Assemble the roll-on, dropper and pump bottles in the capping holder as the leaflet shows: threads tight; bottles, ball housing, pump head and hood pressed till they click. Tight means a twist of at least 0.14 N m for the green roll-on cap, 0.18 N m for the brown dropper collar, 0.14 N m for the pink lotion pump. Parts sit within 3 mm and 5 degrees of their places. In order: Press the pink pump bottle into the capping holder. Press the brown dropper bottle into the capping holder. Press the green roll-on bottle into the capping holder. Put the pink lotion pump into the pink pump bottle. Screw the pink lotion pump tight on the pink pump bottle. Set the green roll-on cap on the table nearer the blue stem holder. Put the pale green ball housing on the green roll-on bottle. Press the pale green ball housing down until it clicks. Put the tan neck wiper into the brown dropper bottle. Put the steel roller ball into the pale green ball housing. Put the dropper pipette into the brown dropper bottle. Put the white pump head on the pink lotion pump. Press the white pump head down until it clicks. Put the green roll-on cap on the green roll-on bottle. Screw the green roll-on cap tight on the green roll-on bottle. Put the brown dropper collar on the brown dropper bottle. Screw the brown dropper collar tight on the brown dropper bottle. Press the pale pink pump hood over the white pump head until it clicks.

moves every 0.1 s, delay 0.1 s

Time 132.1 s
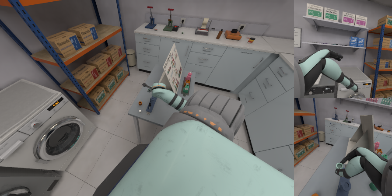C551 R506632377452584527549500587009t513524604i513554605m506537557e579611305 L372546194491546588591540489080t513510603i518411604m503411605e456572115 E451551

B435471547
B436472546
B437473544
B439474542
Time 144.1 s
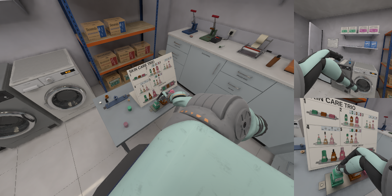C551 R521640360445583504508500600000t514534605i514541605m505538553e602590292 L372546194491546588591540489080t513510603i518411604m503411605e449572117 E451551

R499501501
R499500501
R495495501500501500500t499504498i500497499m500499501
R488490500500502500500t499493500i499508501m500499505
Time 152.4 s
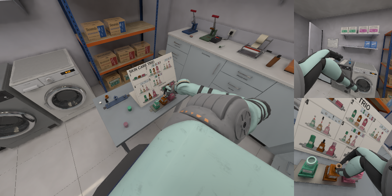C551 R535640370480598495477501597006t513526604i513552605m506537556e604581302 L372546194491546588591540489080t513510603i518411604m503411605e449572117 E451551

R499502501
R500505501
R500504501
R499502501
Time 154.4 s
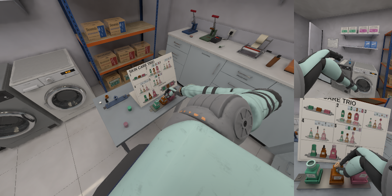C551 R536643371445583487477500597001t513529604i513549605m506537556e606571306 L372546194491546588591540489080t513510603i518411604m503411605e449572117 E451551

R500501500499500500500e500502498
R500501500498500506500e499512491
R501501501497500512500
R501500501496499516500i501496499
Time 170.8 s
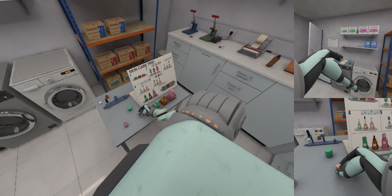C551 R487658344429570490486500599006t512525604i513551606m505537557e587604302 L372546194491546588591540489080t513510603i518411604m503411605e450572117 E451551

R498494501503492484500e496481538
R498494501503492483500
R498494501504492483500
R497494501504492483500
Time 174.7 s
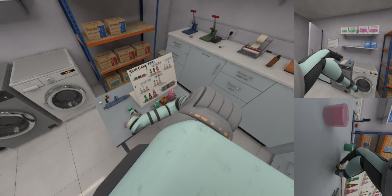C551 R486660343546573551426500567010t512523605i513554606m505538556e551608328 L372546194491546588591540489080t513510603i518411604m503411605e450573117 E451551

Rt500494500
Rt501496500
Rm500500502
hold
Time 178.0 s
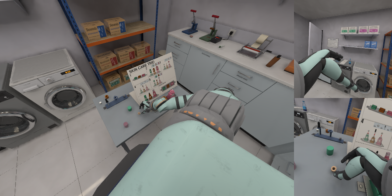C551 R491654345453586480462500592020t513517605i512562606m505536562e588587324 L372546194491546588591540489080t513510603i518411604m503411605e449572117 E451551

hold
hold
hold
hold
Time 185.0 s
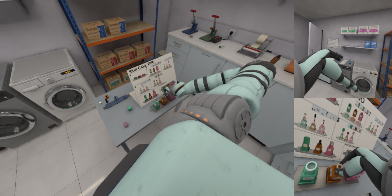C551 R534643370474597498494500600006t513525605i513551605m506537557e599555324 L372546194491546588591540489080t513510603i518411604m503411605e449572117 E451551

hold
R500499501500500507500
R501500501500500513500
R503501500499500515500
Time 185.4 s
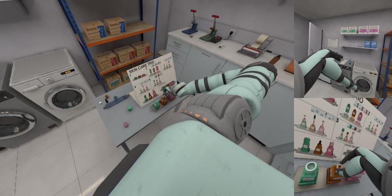C551 R534643370470595498494500600006t513525605i513551605m506537557e601556322 L372546194491546588591540489080t513510603i518411604m503411605e450572116 E451551

R504501500499500516500
R504501501500500516500
R503501501500500514500
R502501500499500512500
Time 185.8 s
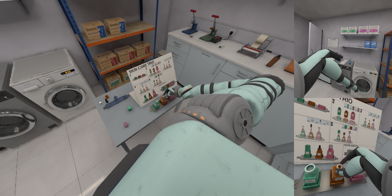C551 R535643371448586497494500600007t513525605i513551605m506537557e605563313 L372546194490546588591540489080t513510603i518411604m503411605e449572117 E451551

R500501501499500509500
R499500501500500505500
hold
hold
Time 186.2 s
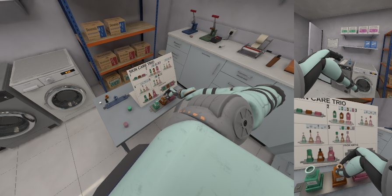C551 R535643371437578496494500600007t513525605i513551605m506537557e606567308 L372546194490546588591540489080t513510603i518411604m503411605e449572117 E451551

R500500501
hold
R499501501
hold
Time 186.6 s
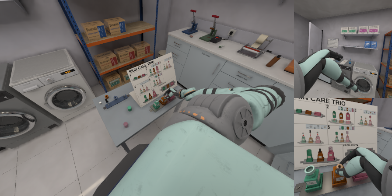C551 R535644371437578496494500600007t513525605i513551605m506537557e606568307 L372546194490546588591540489080t513510603i518411604m503411605e449572117 E451551

R499500500
hold
hold
Rt500505498i500496499m500500499
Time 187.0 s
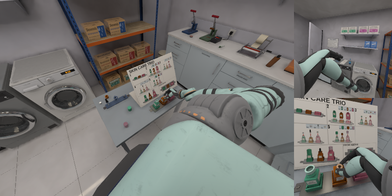C551 R535644371437578497494500600006t514525605i513551605m506537557e606568307 L372546194490546588591540489080t513510603i518411604m503411605e449572117 E451551

Rt500502500i500499500
Rt500499500i500501500m500500501
Rt500498500i500501500m500500501
Rt500498500i500502500
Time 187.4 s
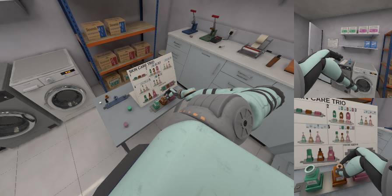C551 R535644370437578497494500600007t514525605i513552606m506537556e606568307 L372546194490546588591540489080t513510603i518411604m503411605e449572117 E451551

Rt500497500i500502500
Rt500495500i500506500
R499499501t500497500m500500502
Ri500503500
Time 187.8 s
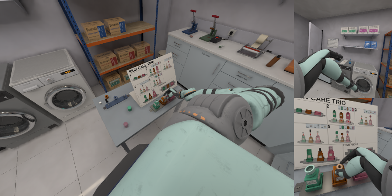C551 R535644370437578497494500600012t513522605i513555606m506537557e606568307 L372546194490546588591540489080t513510603i518411604m503411605e449572117 E451551

hold
Rm500500502
Rt499500500
hold
Rm499500502
hold
R499498501
R498489500m500500501
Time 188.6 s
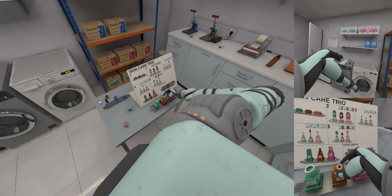C551 R535644371437578497494500600015t513520605i513558606m505537561e606568307 L372546194490546588591540489080t513510603i518411604m503411605e449572117 E451551

R495480499t500499500i499501500
R482479494500502500500
R468482489500504500500i500501500e498501504
R458489485500506500500e493516506
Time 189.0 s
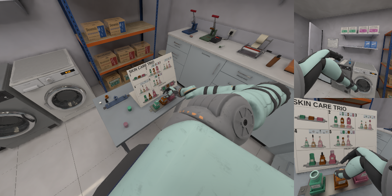C551 R532638369437578497495500600016t513519605i513559606m505537562e607564308 L372546194490546588591540489080t513510603i518411604m503411605e449572117 E451551

R452497483500507500500
R451502483500507499500
R451505484499508499500
R451505486499508499500e468553504
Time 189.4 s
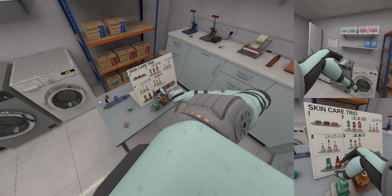C551 R513636362438578504506499600016t512519605i513559606m505537562e602577310 L372546194490546588591540489080t513510603i518411604m503411605e449572117 E451551

R451505488500507499500e461553503
R450505490500507499500e454552500
R449506493499508499500e447550498
R449506496499508499500e442543497
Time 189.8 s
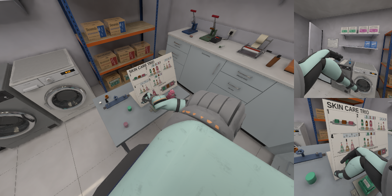C551 R491639356439579511517500598016t512519605i513559606m505537562e585601310 L372546194490546588591540489080t513510603i518411604m503411605e449572117 E451551

R450506500500508499500e440535498
R451507508500508499500e440526501
R455508517500508499500e443516506
R466510529500507499500e454506512
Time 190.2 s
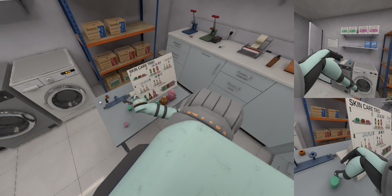C551 R469642357442580518529500596016t512519605i513559606m505537562e559617309 L372546194490546588591540489080t513510603i518411604m503411605e450572117 E451551

R479512539499507499500e465498517
R491511541499507500500e477495518
R500508537500506500500e487493516
R505506529
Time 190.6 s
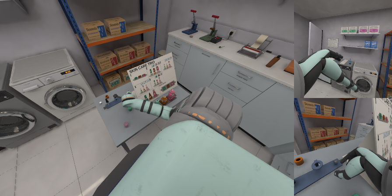C551 R458647371446581523539500592016t512519605i513559606m505537562e543618316 L372546194491546588591540489080t513510603i518411604m503411605e450572117 E451551

R505503521500502500500
R503501511
hold
R501499501
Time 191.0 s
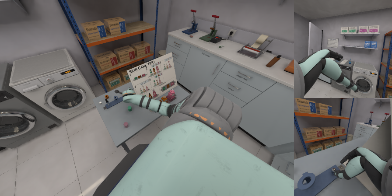C551 R459649380447581525543500590016t512519605i513559606m505537562e541616319 L372546194491546588591540489080t513510603i518411604m503411605e450572116 E451551

hold
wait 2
R502499500
hold
hold
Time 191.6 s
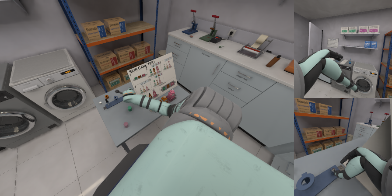C551 R459649380447581525543500590016t512519605i513559606m505537562e541616319 L372546194491546588591540489080t513510603i518411604m503411605e450572117 E451551

R501499501
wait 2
R497505501
R494511503t500504500i499496500
R493513504t500505499i500495499
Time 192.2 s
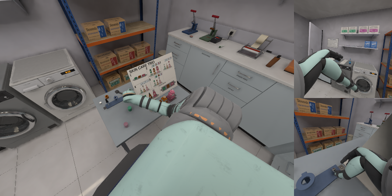C551 R458651381447581525543500590016t512519605i513559606m505537562e540616320 L372546194491546588591540489080t513510603i518411604m503411605e450572117 E451551

R493512503t500503500i500497500
R494509503t500502500
R496507503
R498503502
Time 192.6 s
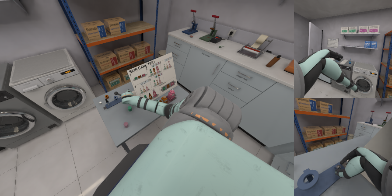C551 R455656382447581525543500590011t513523605i513556606m505537562e537615320 L372546194491546588591540489080t513510603i518411604m503411605e450572117 E451551

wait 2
Rt500503500i500496500
Rt500505500i500494500
Rt500505500i500493500
Rt500505500i501493500
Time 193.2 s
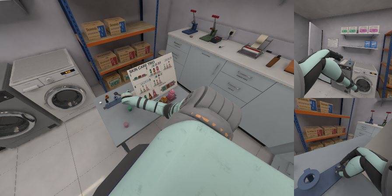C551 R455657382447581525543500590007t513525605i513554606m505537562e536615320 L372546194491546588591540489080t513510603i518411604m503411605e450572117 E451551

Rt500500499i501493500
Rt500504498i501495498
Rt501507498i501493497m500500498
Rm500500497
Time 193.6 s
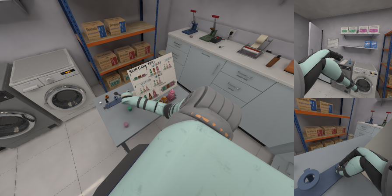C551 R455657382447581525543500590004t513526605i513549607m505537562e536615320 L372546194491546588591540489080t513510603i518411604m503411605e450572117 E451551

Ri501495498
Rm500500497
Rm500500497
R501498500
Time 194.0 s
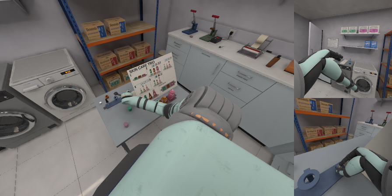C551 R455657382447581525543500590004t513527605i514549606m505537559e536615320 L372546194491546588591540489080t513510603i518411604m503411605e450572117 E451551

R501492500
R502485498e505499502
R505483488500499500500
R509484476500497500500
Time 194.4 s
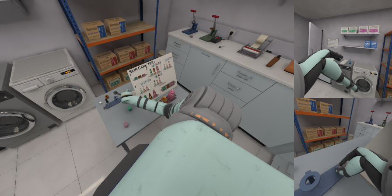C551 R455654382447581525543500590003t513527605i514550606m505537557e537615320 L372546194491546588591540489080t513510603i518411604m503411605e450572117 E451551

R514485465500496500500
R518487459500495500500e528507480
R525488460500494500500e535503482
R532489465500494500500e542499483
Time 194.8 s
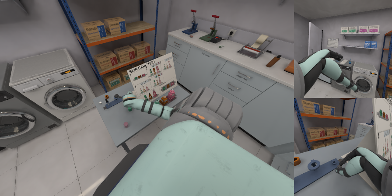C551 R461647368445581522538500593003t513527605i514550606m505537557e546618313 L372546194491546588591540489080t513510603i518411604m503411605e450572117 E451551

R540490475500494500500e548492487
R546491485500494500500e554483492
R549492493499494500500e556474496
R550492498499494500500e556466499
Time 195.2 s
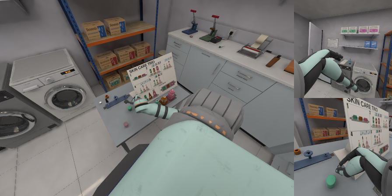C551 R477643356444581518529500596003t513527605i514550606m505537557e567615308 L372546194491546588591540489080t513510603i518411604m503411605e450572117 E451551

R550491501500494500500
R549490503500494500500
R549488506500494499500
R547488507500494499500e540444499
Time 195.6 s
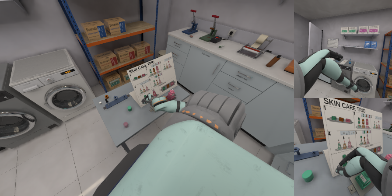C551 R499639356442581512520500598003t513527605i514550606m505537557e590598307 L372546194491546588591540489080t513510603i518411604m503411605e449572117 E451551

R540490507500495500500e531449498
R532493507500496500500
R523499505
R514503504500499500500
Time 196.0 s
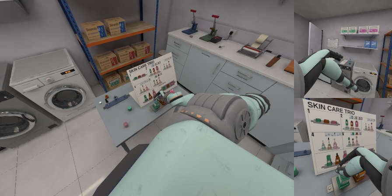C551 R517635358442581507512500599003t513527605i514550606m505537557e604576306 L372546194491546588591540489080t513510603i518411604m503411605e449572117 E451551

R506503503
R501501501
hold
hold
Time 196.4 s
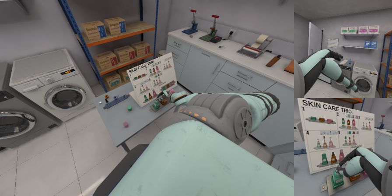C551 R521636359441581506511500599003t513527605i514550606m505537557e606573305 L372546194491546588591540489080t513510603i518411604m503411605e449572117 E451551

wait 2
R499499501
R498500502
hold
R499499501
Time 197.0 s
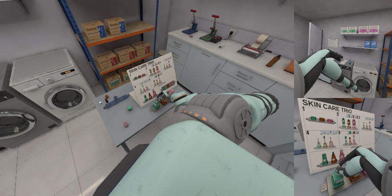C551 R520636359441581507511500599003t513527605i514550606m505537557e606574305 L372546194490546588591540489080t513510603i518411604m503411605e449572117 E451551

hold
Rt502506498i500494498m500500499
R499501500
R499504500
R500506501
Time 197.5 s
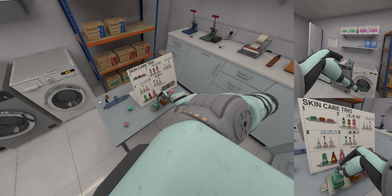C551 R520637359441581507511500599003t514527604i513549606m505537556e606574305 L372546194490546588591540489080t513510603i518411604m503411605e449572117 E451551

R500506501
R499504501
R499503501
hold
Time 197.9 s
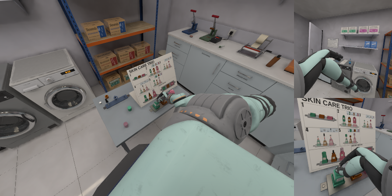C551 R520639359441581507511500599003t514527604i513549606m505537556e605576304 L372546194490546588591540489080t513510603i518411604m503411605e449572117 E451551

hold
Rt500505499i501496499
Rt500502500i500499500
Rt500499500i500501500
Rt500499500
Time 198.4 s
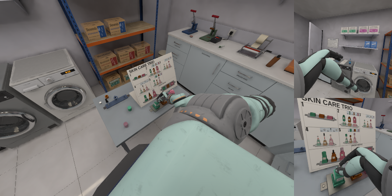C551 R520640359441581507511500599004t514527605i513550606m505537556e605577304 L372546194491546588591540489080t513510603i518411604m503411605e449572117 E451551

Rt500498500i499502500
Rt500498500i499503500
Rt500496500i499505500
Ri499506500
